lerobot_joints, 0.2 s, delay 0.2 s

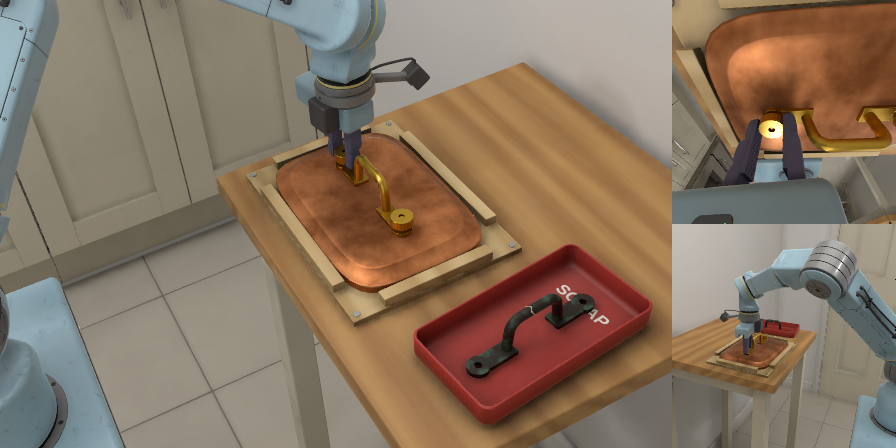R joints -48 47 -72 101 24 83 109, 554 36 49, -1 0 -100, 17 -98 0, 24. Torso joints 373. Camera 198 -744 709, 29 69 -67, 89 -45 -8
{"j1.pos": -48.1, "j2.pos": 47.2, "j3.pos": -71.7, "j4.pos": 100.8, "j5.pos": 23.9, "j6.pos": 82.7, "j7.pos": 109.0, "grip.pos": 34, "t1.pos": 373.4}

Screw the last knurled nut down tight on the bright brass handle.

{"j1.pos": -52.3, "j2.pos": 56.2, "j3.pos": -84.1, "j4.pos": 103.1, "j5.pos": 29.6, "j6.pos": 92.9, "j7.pos": 142.0, "grip.pos": 20, "t1.pos": 373.5}
